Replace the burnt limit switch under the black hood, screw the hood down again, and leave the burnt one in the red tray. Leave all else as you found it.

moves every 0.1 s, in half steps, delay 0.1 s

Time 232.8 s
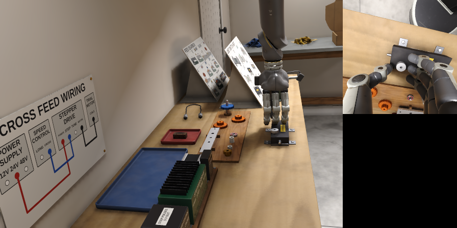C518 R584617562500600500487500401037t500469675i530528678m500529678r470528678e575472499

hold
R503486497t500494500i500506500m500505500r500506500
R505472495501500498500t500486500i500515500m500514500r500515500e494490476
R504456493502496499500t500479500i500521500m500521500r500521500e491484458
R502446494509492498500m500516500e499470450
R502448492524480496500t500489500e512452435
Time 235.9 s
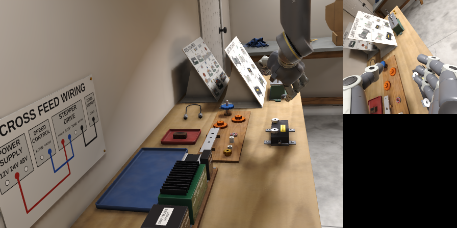C518 R587583556507557582564560452079t500448676i530550678m500550678r470550678e581452460

done
